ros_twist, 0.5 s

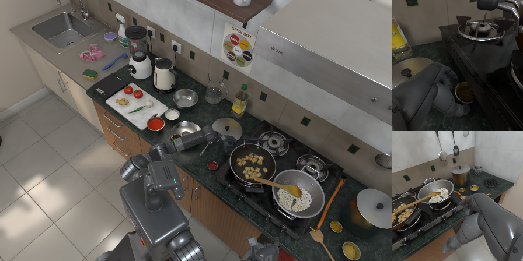R 300 -343 354, 40 58 -71, 82 -57 0, 72, tips 15 -12 123, 15 105 124, 6 44 75, -10 40 66, -22 39 60. L 632 171 51, 8 -57 -82, -99 -15 0, 48, tips 15 -4 124, 15 -90 125, 6 -44 74, -10 -40 66, -22 -39 59. Base. Camera -150 -412 1499, 38 46 -80, 81 -58 5

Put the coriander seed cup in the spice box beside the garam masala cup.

right_twist: {linear: {x: 0.000, y: 0.000, z: 0.000}, angular: {x: 0.00, y: 0.00, z: 0.00}}
right_gripper: {position: 0.072}
right_thumb: {thumb_x: 0.000, thumb_y: 0.000, thumb_z: 0.000}
right_index: {index_x: 0.000, index_y: 0.000, index_z: 0.000}
right_middle: {middle_x: 0.000, middle_y: 0.000, middle_z: 0.000}
right_ring: {ring_x: 0.000, ring_y: 0.000, ring_z: 0.000}
right_little: {little_x: 0.000, little_y: 0.000, little_z: 0.000}
left_twist: {linear: {x: 0.004, y: -0.030, z: -0.043}, angular: {x: 0.00, y: 0.00, z: 0.00}}
left_gripper: {position: 0.048}
left_thumb: {thumb_x: 0.000, thumb_y: 0.000, thumb_z: 0.000}
left_index: {index_x: 0.000, index_y: 0.000, index_z: 0.000}
left_middle: {middle_x: 0.000, middle_y: 0.000, middle_z: 0.000}
left_ring: {ring_x: 0.000, ring_y: 0.000, ring_z: 0.000}
left_little: {little_x: 0.000, little_y: 0.000, little_z: 0.000}
cmd_vel: {linear: {x: 0.000, y: 0.000}, angular: {z: 0.000}}
